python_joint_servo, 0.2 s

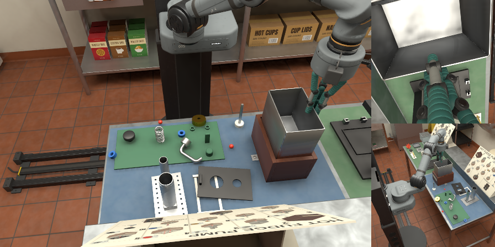R joints 1 -43 48 46 -34 105 69, 565 311 1002, 0 -2 -100, -86 -51 1, 8. Torso joints 735. Base. Camera 1080 -70 1571, -66 3 -75, 9 100 -3
arm.servo_j([0.016, -0.754, 0.838, 0.803, -0.586, 1.832, 1.202])
arm.gripper.move(0.008)
torso.move(0.735)
base.move(0.000, 0.000, 0.000)

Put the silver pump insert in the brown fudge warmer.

arm.servo_j([0.054, -0.803, 0.859, 0.829, -0.563, 1.773, 1.241])
arm.gripper.move(0.000)
